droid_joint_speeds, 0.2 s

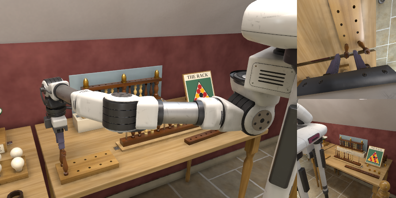R joints -55 94 97 67 83 85 101, 836 234 128, 0 0 -100, -92 39 0, 40. Torso joints 633. Base. Camera 81 684 635, 56 -74 -36, -79 -61 3

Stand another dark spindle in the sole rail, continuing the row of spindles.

[0.01, -0.09, 0.06, -0.02, 0.06, -0.08, 0.00, 0.64, 0.000, 0.000, 0.000, 0.00]
